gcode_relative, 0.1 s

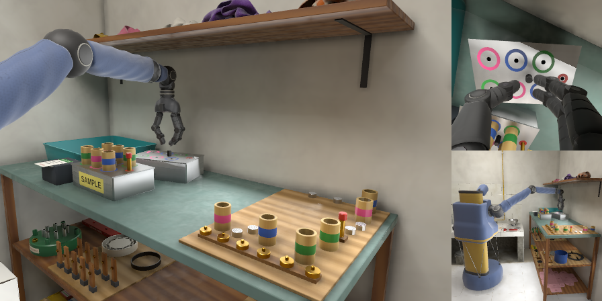R 755 -979 151, 0 0 -100, -77 -64 0, 25, tips 0 -25 177, 15 23 178, -15 23 178. Base. Camera -522 -526 372, 85 -49 -19, -50 -87 2

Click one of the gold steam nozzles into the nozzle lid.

G91 G1 X0.0 Y0.0 Z0.0 A0.0 B0.0 C0.0 S35.6
M100 (thumb) 0.0 -9.6 2.5
M100 (index) 0.0 9.6 2.5
M100 (middle) 0.0 9.6 2.5
